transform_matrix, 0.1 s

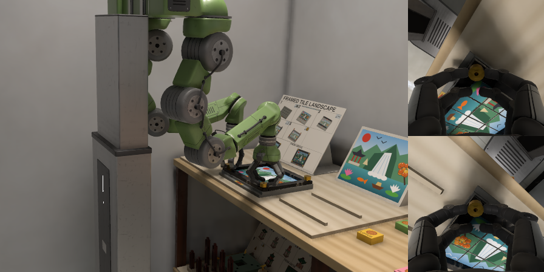R 371 -116 45, 1 0 -100, -63 78 0, 21, tips 19 -19 131, 18 18 131, -18 13 129, -18 -14 129. L 367 109 44, -1 1 -100, 81 58 0, 21, tips 19 19 131, 18 -18 131, -18 -13 129, -18 13 129. Base. Camera -560 -1414 581, 45 86 -22, 89 -46 3
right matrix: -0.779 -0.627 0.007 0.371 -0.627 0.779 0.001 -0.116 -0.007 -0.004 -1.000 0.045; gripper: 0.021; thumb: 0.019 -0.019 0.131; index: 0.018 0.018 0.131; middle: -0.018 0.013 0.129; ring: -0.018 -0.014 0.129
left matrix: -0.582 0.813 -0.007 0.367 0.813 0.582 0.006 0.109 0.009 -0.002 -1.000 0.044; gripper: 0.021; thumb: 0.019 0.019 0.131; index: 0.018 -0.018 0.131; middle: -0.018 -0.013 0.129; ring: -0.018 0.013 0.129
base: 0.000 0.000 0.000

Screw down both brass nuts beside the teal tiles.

right matrix: -0.983 -0.186 0.005 0.374 -0.186 0.983 -0.001 -0.124 -0.005 -0.002 -1.000 0.045; gripper: 0.006; thumb: 0.018 -0.013 0.128; index: 0.018 0.010 0.128; middle: -0.018 0.010 0.127; ring: -0.018 -0.011 0.128
left matrix: -0.133 0.991 -0.008 0.359 0.991 0.133 0.006 0.106 0.007 -0.007 -1.000 0.044; gripper: 0.006; thumb: 0.019 0.014 0.129; index: 0.018 -0.012 0.128; middle: -0.018 -0.012 0.129; ring: -0.018 0.012 0.129
